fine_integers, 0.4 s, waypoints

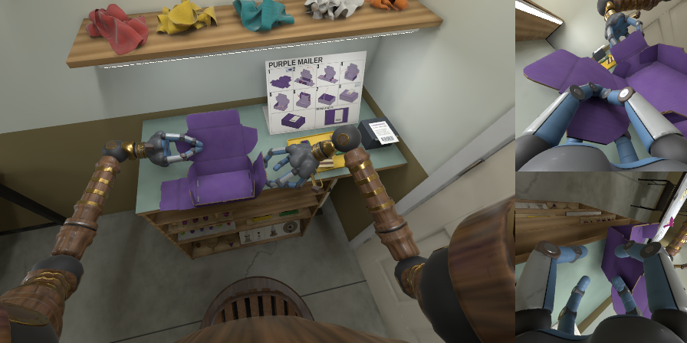R 535 -125 929, 8 71 -70, 56 55 62, 74, tips 0 -47 179, 47 0 179, 0 47 178, -47 0 179. L 662 142 976, 2 -100 -9, -98 -3 18, 0, tips 0 7 177, 12 4 180, 6 -11 178, -6 -9 174. Base. Head -7 57. Camera 104 -8 1643, 53 -7 -84, -13 -99 0
53545,-12482,92945,-8539,-26304,-11338,7429,0,-4725,17897,4745,24,17890,-15,4664,17838,-4718,41,17910,66194,14239,97582,13689,-11249,10502,0,0,655,17721,1223,392,17974,642,-1119,17791,-615,-866,17403,0,0,0,-1279,9984

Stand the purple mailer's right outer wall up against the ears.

51743,-9825,92081,-8985,-27577,-9841,7475,0,-4733,17896,4731,23,17896,89,4772,17918,-4729,42,17904,66241,14237,97536,13689,-11242,10566,47,0,-1970,15788,-2977,0,14474,-44,2774,14586,2434,7,14818,-5,6,1,-1271,9983
